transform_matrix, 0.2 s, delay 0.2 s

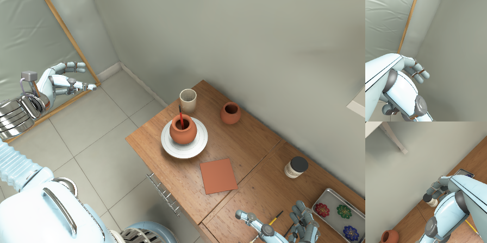R 475 -230 1220, 34 88 -34, 77 -47 -43, 108, tips 16 10 120, 25 170 118, 7 170 118, -12 171 113, -28 167 91. L 366 367 1264, 85 -22 -48, -14 -97 20, 108, tips 16 -23 126, 26 -155 127, 6 -155 127, -9 -63 72, -20 -60 66. Camera 315 -188 1720, 29 43 -85, 75 -66 -8
right matrix: 0.535 0.773 0.340 0.475 0.115 -0.466 0.877 -0.230 0.837 -0.430 -0.338 1.220; gripper: 0.108; thumb: 0.016 0.010 0.120; index: 0.025 0.170 0.118; middle: 0.007 0.170 0.118; ring: -0.012 0.171 0.113; little: -0.028 0.167 0.091
left matrix: 0.511 -0.141 0.848 0.366 0.100 -0.970 -0.221 0.367 0.854 0.197 -0.482 1.264; gripper: 0.108; thumb: 0.016 -0.023 0.126; index: 0.026 -0.155 0.127; middle: 0.006 -0.155 0.127; ring: -0.009 -0.063 0.072; little: -0.020 -0.060 0.066

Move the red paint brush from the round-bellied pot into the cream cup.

right matrix: 0.535 0.773 0.340 0.475 0.115 -0.466 0.878 -0.230 0.837 -0.430 -0.338 1.220; thumb: 0.016 0.009 0.119; middle: 0.007 0.169 0.118; ring: -0.011 0.170 0.113
left matrix: 0.623 -0.240 0.745 0.400 0.031 -0.944 -0.330 0.353 0.782 0.229 -0.580 1.253; gripper: 0.082; thumb: 0.016 -0.040 0.127; index: 0.026 -0.133 0.127; middle: 0.006 -0.134 0.127; ring: -0.010 -0.063 0.072; little: -0.020 -0.061 0.063
